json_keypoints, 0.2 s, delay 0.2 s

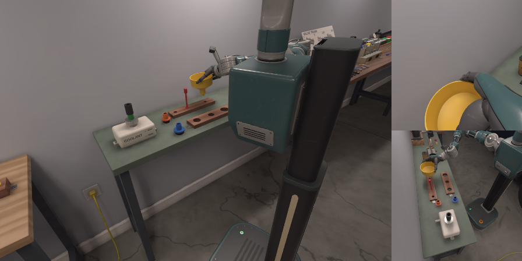R 529 -348 993, 77 24 -58, 30 -95 0, 96, tips 15 -18 120, 21 115 118, 4 113 123, -13 111 119, -28 103 103. Base. Camera -144 574 1389, 53 -66 -54, -80 -60 -6
{"arm": {"points": [436.0, -377.3, 1063.2, 511.7, -292.8, 993.2, 546.2, -403.5, 992.8], "thumb": [15.0, -17.8, 119.7], "index": [21.4, 115.4, 117.7], "middle": [3.9, 113.5, 122.7], "ring": [-12.8, 111.3, 119.3], "little": [-27.7, 103.4, 102.7]}, "base": [0.0, 0.0, 0.000]}

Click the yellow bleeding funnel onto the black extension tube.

{"arm": {"points": [438.3, -294.4, 1097.5, 501.7, -199.3, 1028.8, 551.3, -304.1, 1027.5], "thumb": [11.7, -9.2, 121.8], "index": [20.5, 109.0, 119.6], "middle": [4.2, 102.2, 125.1], "ring": [-11.8, 104.5, 121.3], "little": [-27.7, 106.8, 100.2]}, "base": [0.0, 0.0, 0.001]}
